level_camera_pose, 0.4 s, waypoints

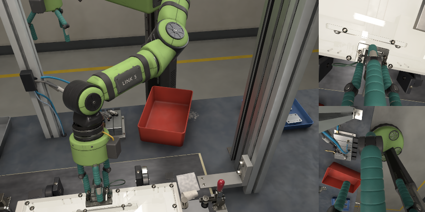R -318 423 822, 0 100 0, -80 0 60, 102. L -147 593 397, 3 96 -29, -65 -20 -74, 37. Camera 671, -1 65 76, 100 1 0
R420606456500600500420500560102 L463648349503596471435480426037

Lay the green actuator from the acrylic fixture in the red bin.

L465636352504596473436482426027
